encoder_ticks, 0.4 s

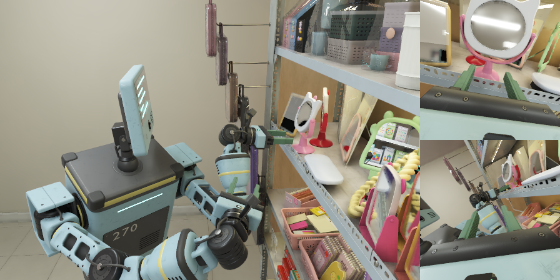R joints 106 -4 -47 46 -29 78 -48, 496 128 1368, -52 83 19, 78 56 -28, 50. L joints 92 -7 17 137 124 96 -34, 367 480 1383, 56 82 -8, 82 -57 -1, 64. Torso joints 463. Camera 1012 -448 1795, -70 62 -36, 66 75 -1
3257,2005,1510,2574,1723,2935,1502,50,3095,1966,2236,3603,3459,3139,1661,64,463

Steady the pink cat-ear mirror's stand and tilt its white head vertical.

3258,2003,1510,2570,1724,2937,1501,50,3061,2000,2323,3555,3555,3070,1694,64,463
